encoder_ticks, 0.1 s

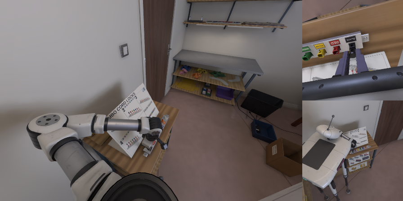R joints -48 96 108 143 107 82 36, 535 -76 67, 12 13 -98, -74 68 0, 17. Torso joints 681. Base. Camera 251 -21 680, 72 -19 -66, -25 -97 0
1506,3145,3274,3672,3263,2984,2454,17,681,0,0,2048

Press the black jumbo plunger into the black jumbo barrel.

1509,3140,3286,3669,3275,2981,2452,0,681,0,0,2048
